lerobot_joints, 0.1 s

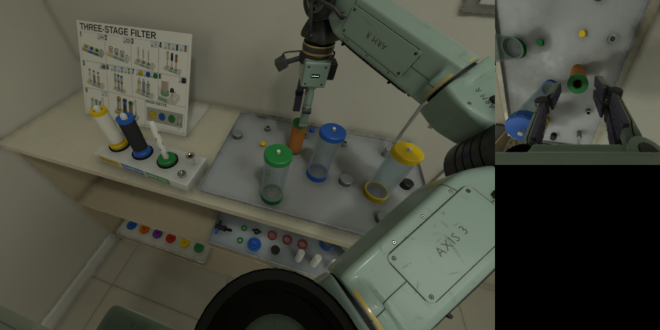R joints 46 108 -74 93 -70 104 -50, 723 31 994, 0 0 -100, 98 20 0, 56. Torso joints 599. Base. Head 18 49. Camera 230 24 1326, 62 20 -75, 31 -95 0
{"j1.pos": 46.4, "j2.pos": 108.2, "j3.pos": -73.7, "j4.pos": 93.5, "j5.pos": -70.3, "j6.pos": 104.3, "j7.pos": -49.6, "grip.pos": 47, "t1.pos": 599.3, "forward.pos": 0.0, "left.pos": 0.0, "turn_left.pos": 0.0, "pan.pos": 17.9, "tilt.pos": 49.0}

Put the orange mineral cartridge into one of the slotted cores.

{"j1.pos": 46.7, "j2.pos": 107.2, "j3.pos": -74.6, "j4.pos": 94.7, "j5.pos": -71.1, "j6.pos": 103.3, "j7.pos": -49.2, "grip.pos": 47, "t1.pos": 599.2, "forward.pos": -0.2, "left.pos": -0.1, "turn_left.pos": 0.0, "pan.pos": 17.9, "tilt.pos": 48.9}
